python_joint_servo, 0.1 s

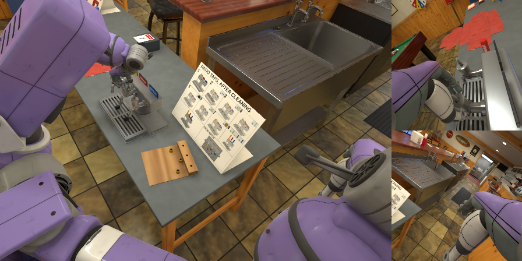R joints 121 62 -25 76 72 -105 -3, 498 -453 521, 21 7 -97, 97 13 22, 96, tips 15 -12 123, 21 106 124, 4 106 125, -12 107 122. L joints 125 57 -104 101 76 -115 157, 466 367 181, 4 2 -100, 42 -91 -1, 34, tips 15 -22 124, 24 -71 126, 6 -71 125, -10 -40 66. Torso joints 416. Base. Camera 147 -443 857, 47 47 -75, 78 -61 10
right.servo_j([2.105, 1.084, -0.439, 1.326, 1.265, -1.840, -0.045])
right.gripper.move(0.096)
right.move_thumb(0.015, -0.012, 0.123)
right.move_index(0.021, 0.106, 0.124)
right.move_middle(0.004, 0.106, 0.125)
right.move_ring(-0.012, 0.107, 0.122)
left.servo_j([2.181, 0.986, -1.822, 1.762, 1.334, -2.012, 2.744])
left.gripper.move(0.034)
left.move_thumb(0.015, -0.022, 0.124)
left.move_index(0.024, -0.071, 0.126)
left.move_middle(0.006, -0.071, 0.125)
left.move_ring(-0.010, -0.040, 0.066)
torso.move(0.416)
base.move(0.000, 0.000, 0.000)

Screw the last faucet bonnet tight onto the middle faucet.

right.servo_j([2.104, 1.084, -0.438, 1.327, 1.267, -1.840, -0.044])
left.servo_j([2.203, 0.937, -1.861, 1.652, 1.458, -2.032, 2.894])
left.move_index(0.024, -0.070, 0.126)
